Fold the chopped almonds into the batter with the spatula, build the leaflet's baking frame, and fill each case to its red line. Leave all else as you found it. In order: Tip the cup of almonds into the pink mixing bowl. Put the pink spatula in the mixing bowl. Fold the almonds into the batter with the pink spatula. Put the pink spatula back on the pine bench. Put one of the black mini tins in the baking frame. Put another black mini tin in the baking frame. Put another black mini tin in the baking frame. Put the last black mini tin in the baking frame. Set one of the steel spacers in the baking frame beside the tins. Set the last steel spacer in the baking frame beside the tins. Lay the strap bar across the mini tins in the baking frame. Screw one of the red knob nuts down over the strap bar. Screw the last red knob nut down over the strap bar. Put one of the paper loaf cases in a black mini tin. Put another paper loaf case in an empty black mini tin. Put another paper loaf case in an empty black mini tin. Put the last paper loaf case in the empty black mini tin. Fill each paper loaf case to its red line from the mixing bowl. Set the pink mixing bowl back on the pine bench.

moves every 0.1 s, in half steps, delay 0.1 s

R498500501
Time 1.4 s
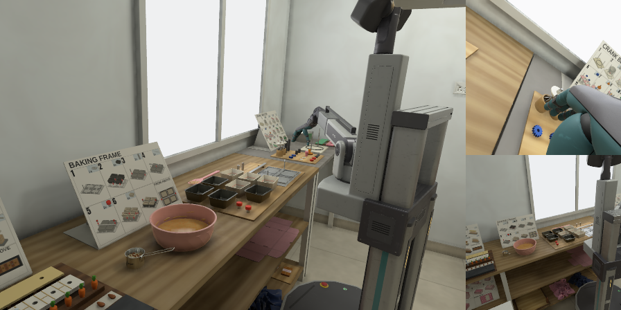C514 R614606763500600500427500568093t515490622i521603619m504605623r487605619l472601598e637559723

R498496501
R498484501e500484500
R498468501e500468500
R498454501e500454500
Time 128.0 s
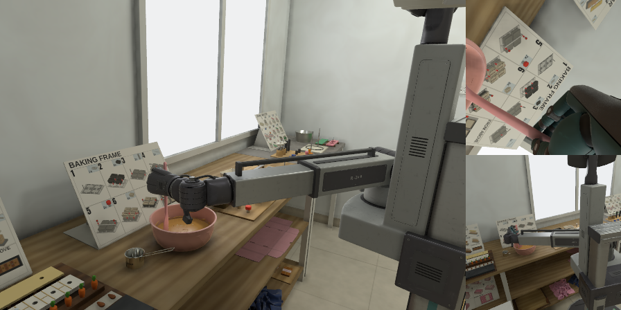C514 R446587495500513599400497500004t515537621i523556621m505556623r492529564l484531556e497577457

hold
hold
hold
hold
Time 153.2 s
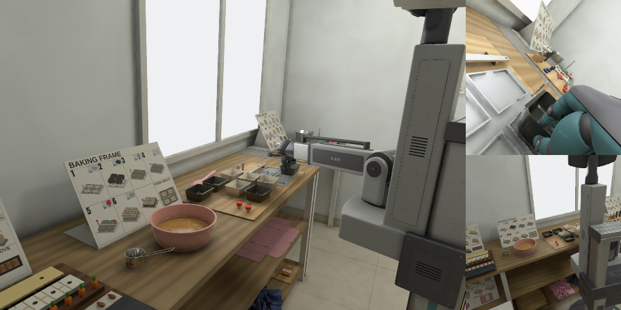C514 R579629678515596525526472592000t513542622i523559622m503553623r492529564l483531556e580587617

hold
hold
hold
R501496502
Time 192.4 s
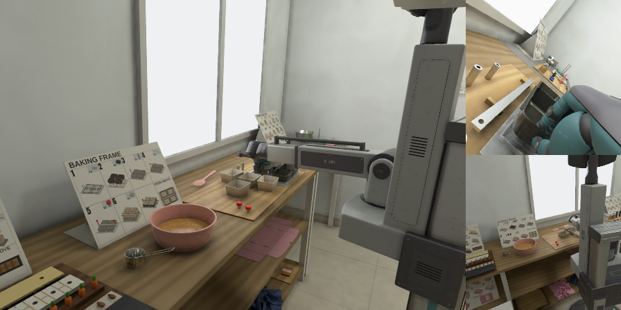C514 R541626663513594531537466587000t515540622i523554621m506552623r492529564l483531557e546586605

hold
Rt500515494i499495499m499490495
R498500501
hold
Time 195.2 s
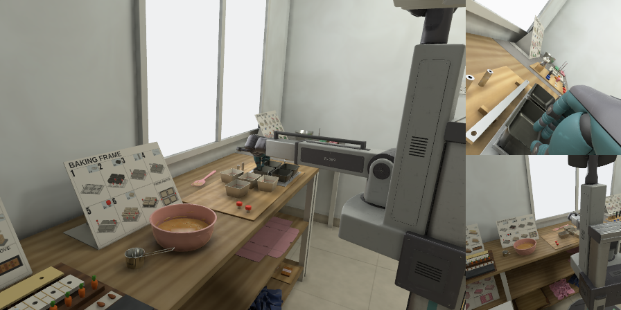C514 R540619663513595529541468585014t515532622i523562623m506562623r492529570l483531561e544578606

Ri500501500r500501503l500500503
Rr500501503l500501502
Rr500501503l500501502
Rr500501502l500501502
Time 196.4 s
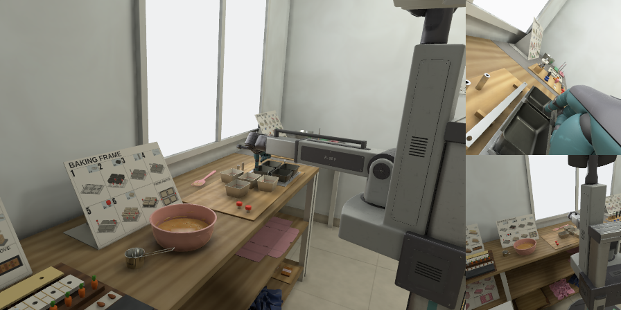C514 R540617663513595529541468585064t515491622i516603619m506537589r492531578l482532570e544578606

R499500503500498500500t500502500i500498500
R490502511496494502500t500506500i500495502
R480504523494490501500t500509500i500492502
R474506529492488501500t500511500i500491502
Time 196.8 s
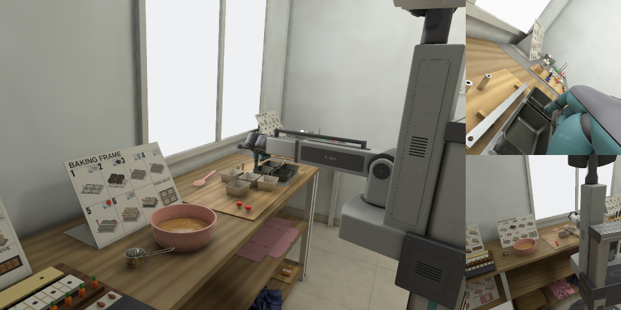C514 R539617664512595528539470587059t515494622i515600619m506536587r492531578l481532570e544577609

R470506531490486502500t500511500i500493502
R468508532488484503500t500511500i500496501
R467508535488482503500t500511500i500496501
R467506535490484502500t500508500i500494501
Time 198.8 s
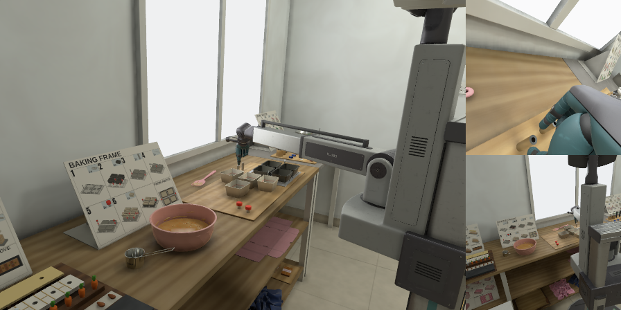C514 R512623690500600501497499600013t515525622i515569623m506537587r492531578l482532571e533573643

R504520498498500501500
R502524499
R500524500
R500520500
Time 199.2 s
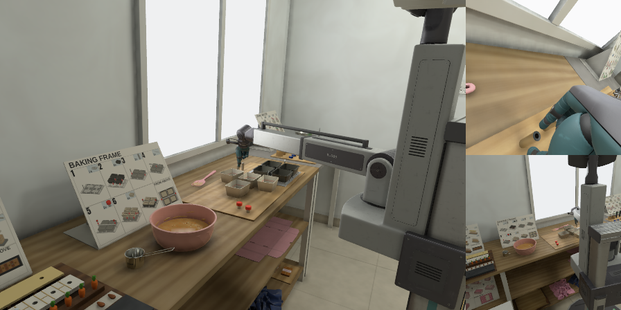C514 R513627689500600500497500600013t515525622i515569623m506537587r492531578l482532571e534576643

R500512500
R500506500
hold
hold
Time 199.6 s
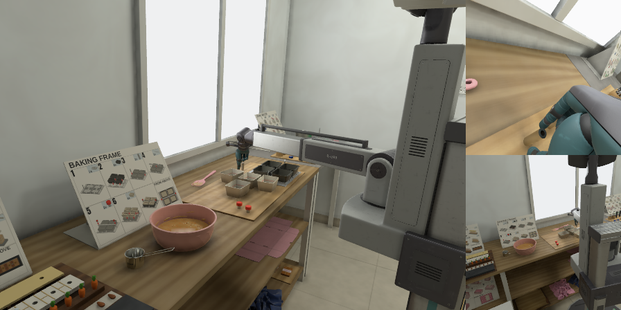C514 R512630689500600500497500600013t515525622i515569623m506537587r492531578l482532571e534579643

hold
Rt500504500i500494499
Rt500505500i501493499
Rt500505500
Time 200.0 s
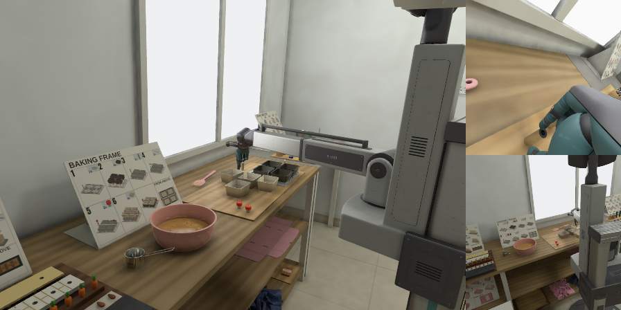C514 R512630689500600500497500600012t515526622i515568623m506537587r492531578l482532571e534579643

Rt500504500i500499500
Rt500504500i500501500
Rt500504500
Rt500504500i500499500
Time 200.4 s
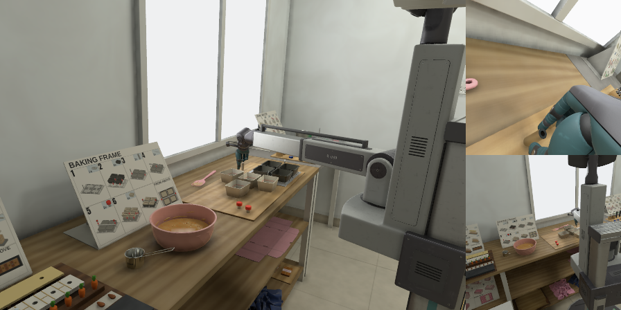C514 R512630689500600500497500600003t515532622i516564622m506537587r492531578l482532571e534579643

Rt500504500i500501500
Rt500504500
Rt500504500i500499500
Rt500504500i500501500
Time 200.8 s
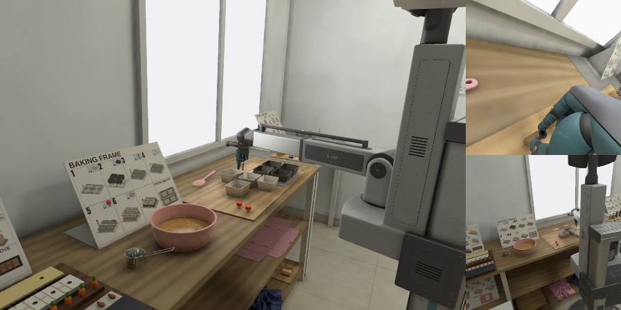C514 R512630689500600500497500600000t515536622i516564622m506537587r492531578l482532571e534579643

Rt500504500
Rt500500499i500502500
Rt500504498i500497500m500499498r500500498l500500499
Rt501508497i501492499m500498496r500499496l501499497
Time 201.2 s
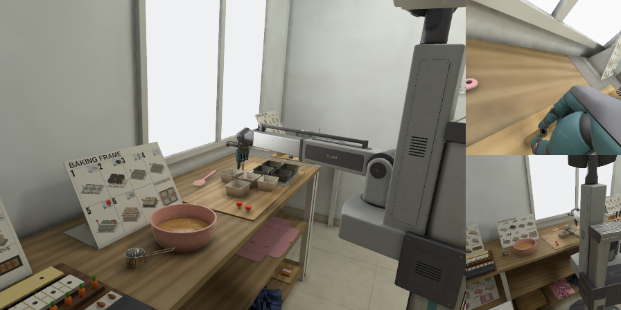C514 R512630689500600500497500600000t516539622i516566622m506537587r492531578l482532571e534579643

Rm500498496l502499496
R501490502m500498496r500499496l502500496
R499470503t500508497i500493498m501498496r500499496l502500496
R499446503m501498496r500499496l501499496
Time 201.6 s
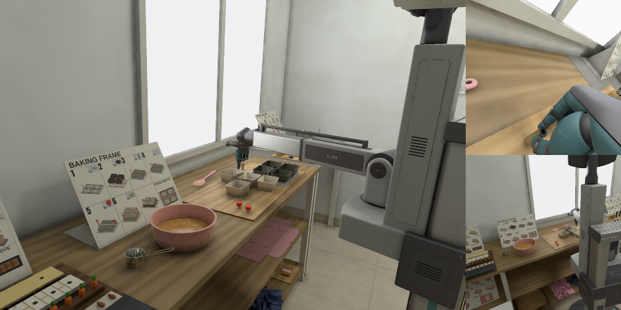C514 R512628689500600500497500600000t516540621i516564623m506535583r492530574l483531566e534576643

R500426500m501498496r500499496l501499496
R511420491500494500500i501493499m500499496r500499496l501499496
R530426473502482499500m500499496r500499496l501500497
R547448454500472500500i501492499m500499496r500499496l500500498
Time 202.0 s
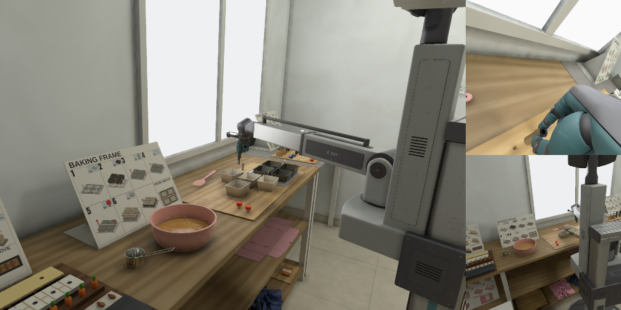C514 R513615688500600500496500600000t516540621i515564622m507534581r492529571l484530561e535566642

R558476443500466500500m500499496r500499496l500501498
R563494441500464500500t500509497m500499496r500500496
R562500439500462500500m500499496l500501498
R562500439499462498500t501509497m500499496r500500497
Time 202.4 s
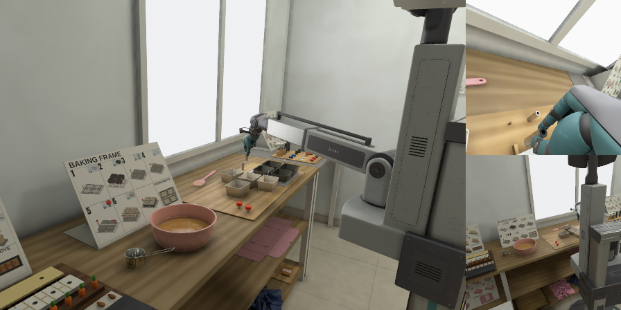C514 R526608675500600501469499595000t515540622i516563622m507533576r492528566l483531558e556561629

R564500438497464499500m500499496r500500497
R564502438498464501500m500499496
R563502441498462501500
R559502442499464498500m500500497
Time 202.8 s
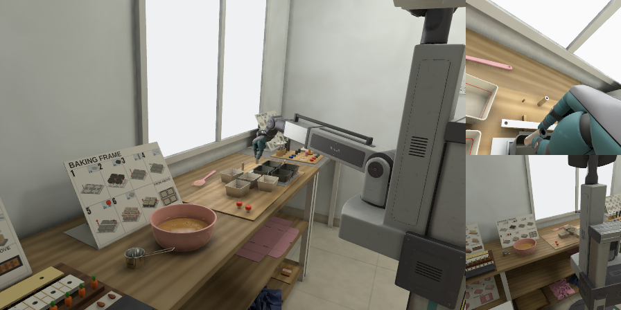C514 R540608662499600501444499583000t515540622i516563622m507532572r492528564l483531556e575561619

R553502447499468498500
R540510462497476499500
R522520481497486499500
R508520494
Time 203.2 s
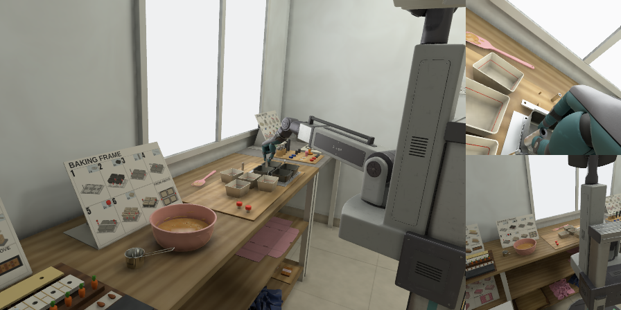C514 R550610652500600501428499569000t515540622i516563622m507533570r492528564l483531556e585563614

R500512500
hold
hold
hold
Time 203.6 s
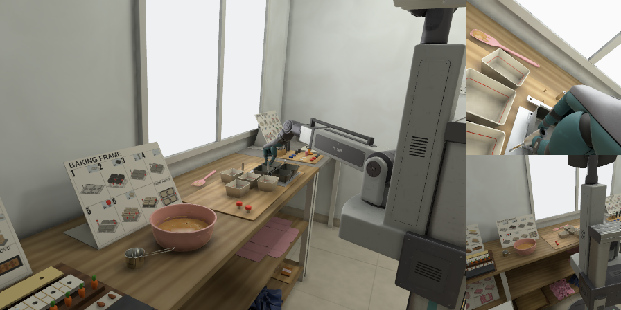C514 R550612651500600500427500569000t515540622i516563622m507533570r492528564l483531556e585564614

R500502500499500503500
R502504499501500506500
R503508501501500506500
R503510501
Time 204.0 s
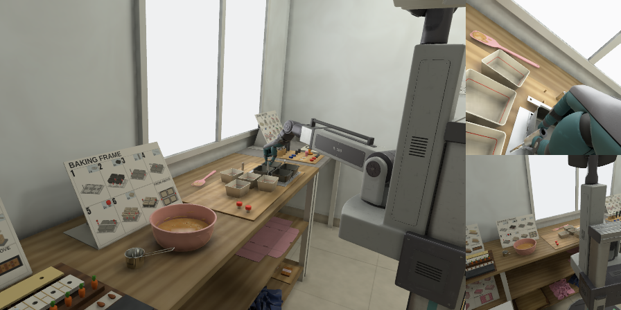C514 R550612651497600501427498569000t515540622i516563622m507533570r492528564l483531556e587565613

R500510500
R500512500t502510496
hold
R499504503
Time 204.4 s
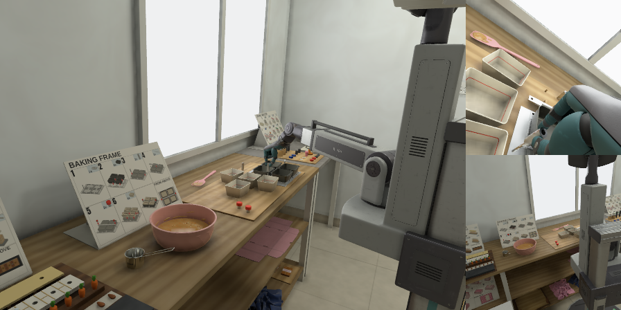C514 R551615651497600501427497569000t515540622i516563622m507533570r492528564l483531556e587567613

hold
hold
hold
R500520500
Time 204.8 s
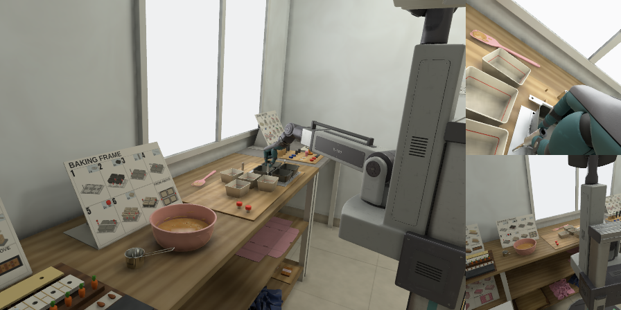C514 R551615651497600500427497569000t515540622i516563622m507533570r492528564l483531556e587567613

R500540500
R498552501
R499554503
R501544502
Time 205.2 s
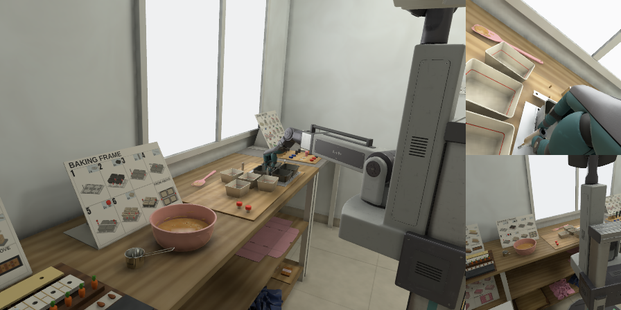C514 R550623651497600500427497569000t515540622i516563622m507533570r492528564l483531556e587575613

R500528500
R500514500
hold
hold
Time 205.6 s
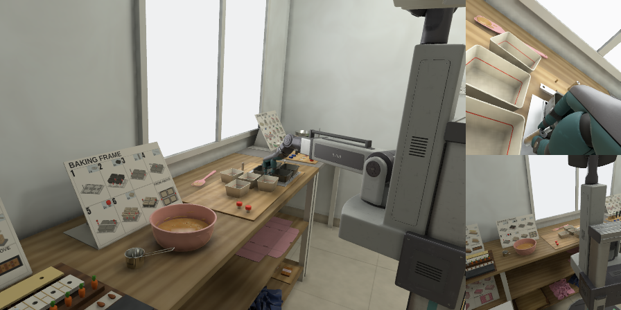C514 R551629651497600500427497569000t515540622i516563622m507533570r492528564l483531556e587578613

Rt501507497i501495499
Rt500502499i500498500r500500499
R499498503t500499500i500501500r500500501
Rr499500500
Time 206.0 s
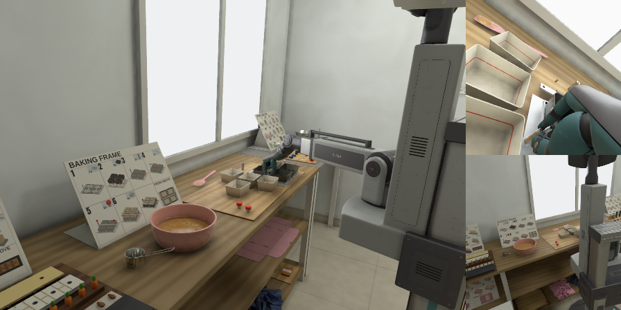C514 R551629651497600500427497569000t515540622i516564622m507533570r492528564l483531556e587578613

Rt500499500i500501500r500500499
Ri500501500r500500499
Rt500497500i499503500
Rt500491500i499506500m500500504r500500503l500499504
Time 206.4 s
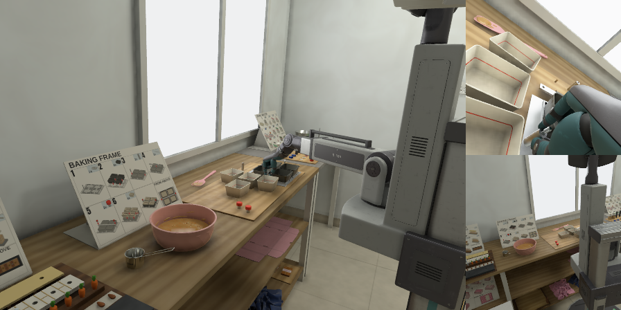C514 R551628651497600500427497569000t515538622i516565623m507533570r492528565l483531556e587578613

Rt500488500i500508500m500501505l500500505
Ri500505500m500502511r499502508l500501510
Ri500501500m500501506r499501506
Ri500498500m500501504l500500503
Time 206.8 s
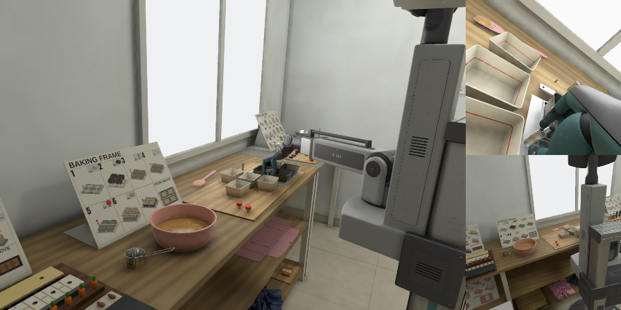C514 R551628651497600500427497569010t515528622i515572623m507533576r492529569l483531561e587578613

Rt500499500m500501503r500501503l500500504
Rr500501503l500500504
R500496500m500501503l500501505
R500478500m499502505r500501502l500501502
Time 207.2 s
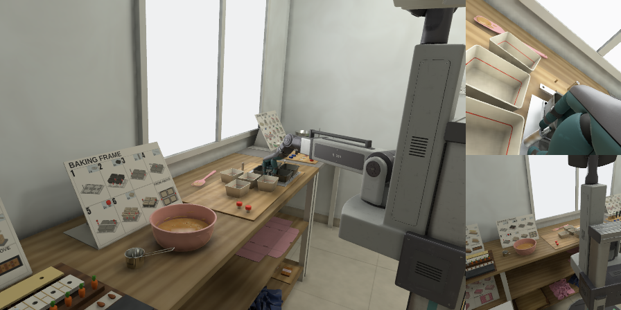C514 R551628651497600500427497569012t515526622i515570623m507535581r492530576l482531567e587578613

R499460503l500501502
R495440509
R489428518500502500500
R472450546499506498500
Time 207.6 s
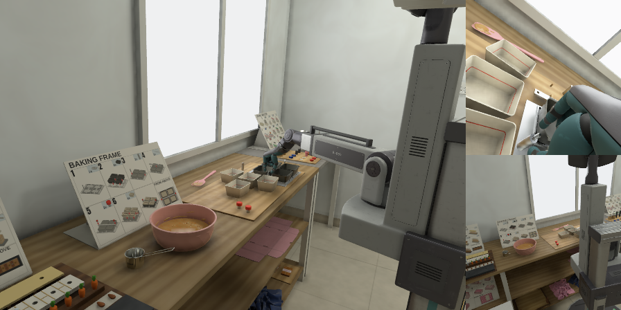C514 R550620652497600501427497569013t515526622i515570623m506537586r492531578l482532570e587572614

R454484574499510498500
R444502589499512498500
R445502591500514500500
R447500590500514500500
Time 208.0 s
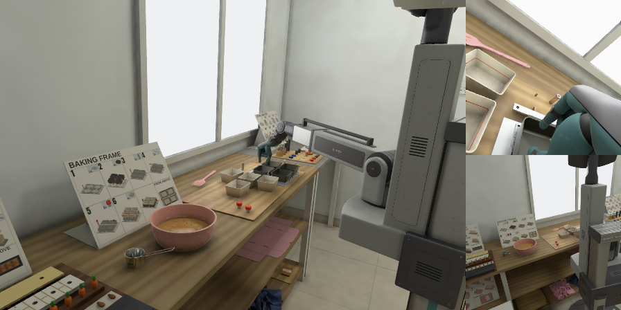C514 R542614665498600500432499573013t515526622i515570623m506537586r492531578l482532570e577566626

R447502590502512499500
R445502591502512499500
R445502591500514500500
R446506588500514500500
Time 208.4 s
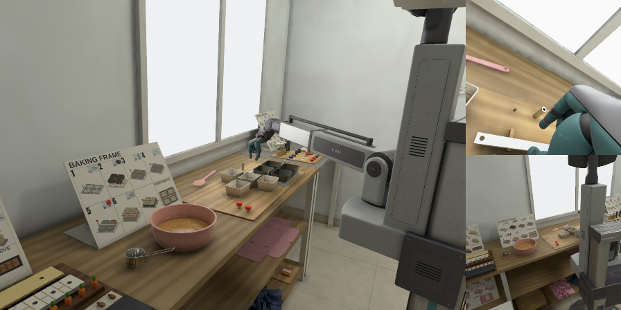C514 R531614684499600500439500579013t515526622i515570623m506537586r492531578l482532570e564565644

R450514582502512499500
R462530561502508499500
R478544539502506499500
R490542518
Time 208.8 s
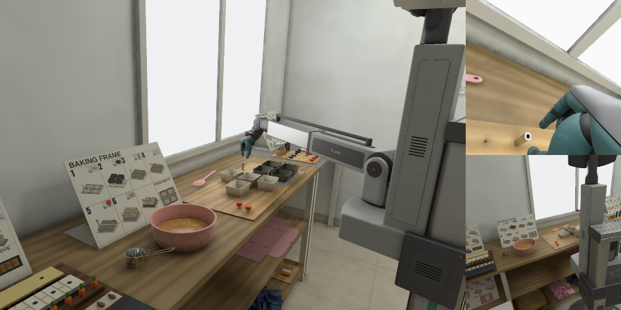C514 R521617701500600499446500584013t515526622i515570623m506537586r492531578l482532570e552568659

R498526505
R500512500
hold
hold
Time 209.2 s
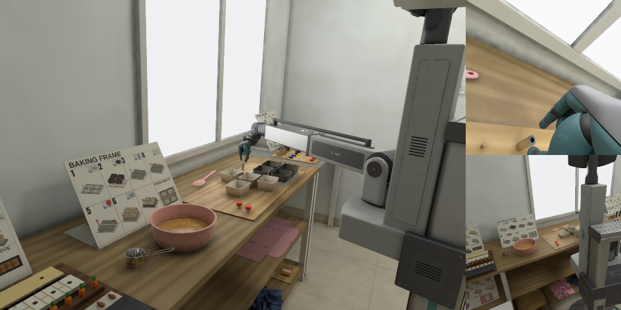C514 R519623703500600500447500585013t515526622i515570623m506537586r492531578l482532570e551573661

hold
R502510499
R503520497
R502526499
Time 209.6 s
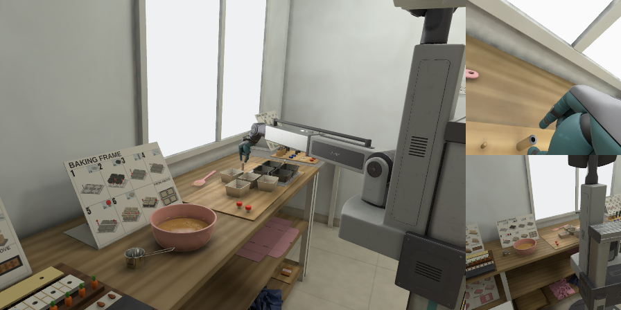C514 R520625703500600500447500585013t515526622i515570623m506537586r492531578l482532570e551575660

R500524500
R500518500
R500512500
hold
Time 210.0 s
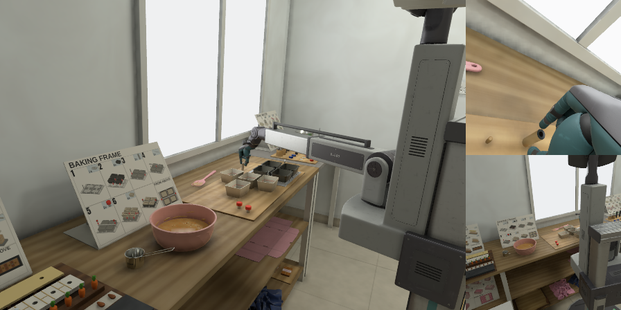C514 R520629703500600500447500585013t515526622i515570623m506537586r492531578l482532570e551579660

hold
hold
Rt500503500i500494499
Rt500505500i500492499
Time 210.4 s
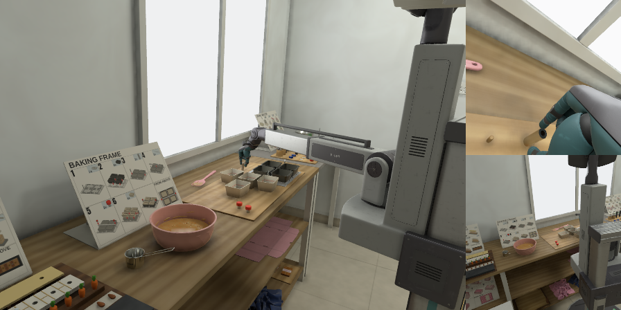C514 R520630703500600500447500585013t515526622i515570623m506537586r492531578l482532570e551579660

Ri500494499
Rt500504500i500499500
Rt500504500i500499500
Rt500504500i500501500
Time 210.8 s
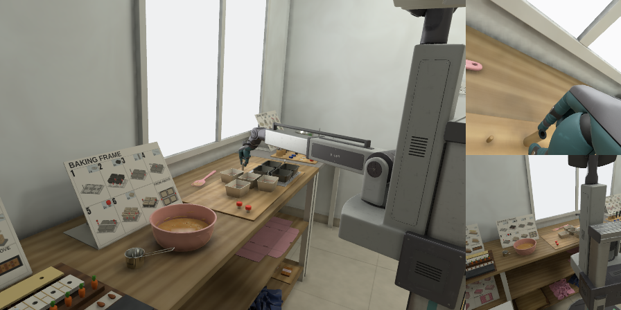C514 R520630703500600500447500585005t515530622i516563622m506537586r492531578l482532570e551579660

Rt500504500i500498500
Rt500504500i500498500
Rt500504500i500499500
Rt500504500i501498500
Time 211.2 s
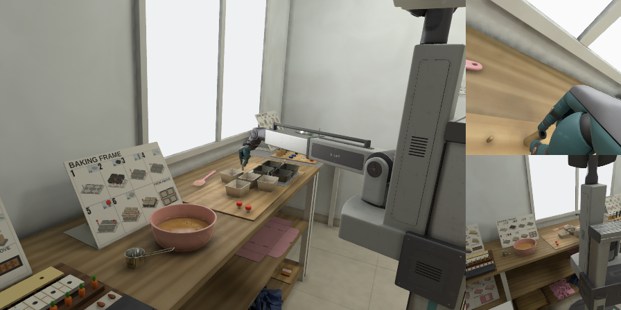C514 R520630703500600500447500585000t515535622i516563622m506537586r492531578l482532570e551579660

R500502500t500504500i500501500
Rt500502499i500496499
Rt501506497i501491498m501498497r500499496l501500498
Rt501507497i502489498m501498496l502499496
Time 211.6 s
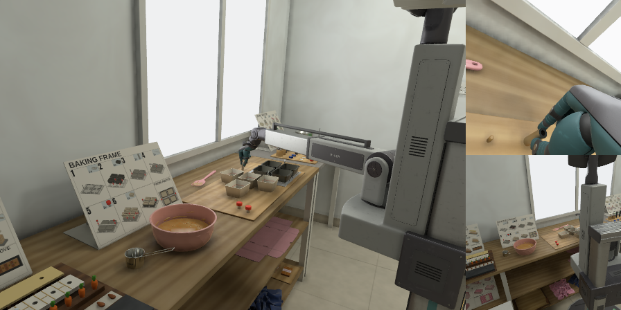C514 R520630703500600500447500585000t515537622i516563622m506537586r492531578l482532570e551579660

R501488502i501491498m501498496r500499496
R501470502m500498496r500499496l502499496
R500446500t501508497i501493498m500498496r500499496l501499496
R500426500m500499496r500499496l501499496
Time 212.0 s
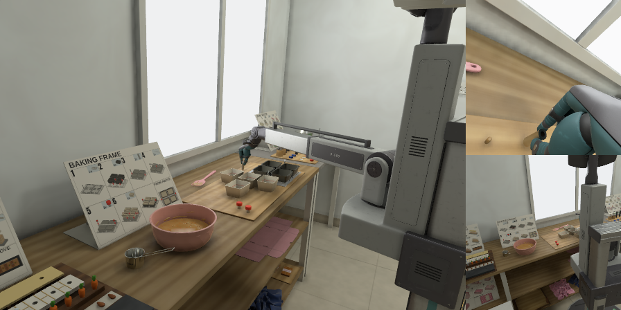C514 R520627703500600500447500585000t515537622i516560622m507534582r492530574l483531566e551577660

R517420503500496500500m500499496r500499496l501499496
R545426508500490500500m500499496r500499496l501500497
R574448512500484500500m500499496r500499496
R595476516500478500500m500499496r500499496l500501498
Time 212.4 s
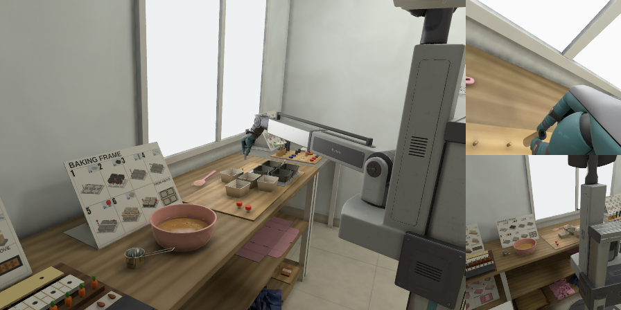C514 R526610704500600500443500582000t515537622i516560622m507533576r492529569l484530560e560561662

R605496518498474501500m500499496r500499496
R608500519498474501500
R608500519500474500500m500500497r500500497l500501499
R608500519500476500500
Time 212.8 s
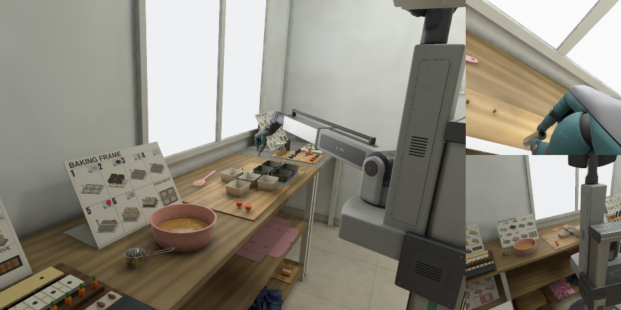C514 R548608707499600500429500570000t515537622i516560622m507532572r492528566l483530558e583561668

R607500517500476500500
R607500517500474500500
R600502518499476498500m500501499r499501498
R591504516499478498500
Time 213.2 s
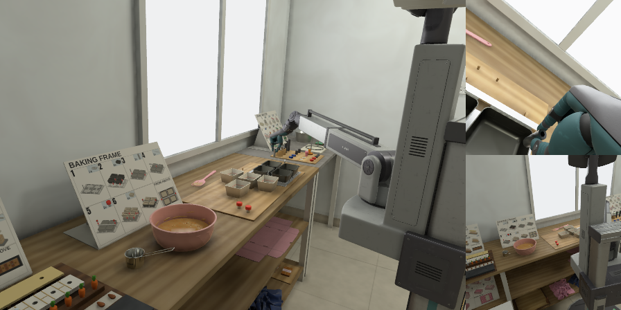C514 R569608711499600500418499558000t515537622i516560622m507532570r492528565l483531557e600561674

R565510512500484500500
R534518507500492500500
R510520502
R500512500
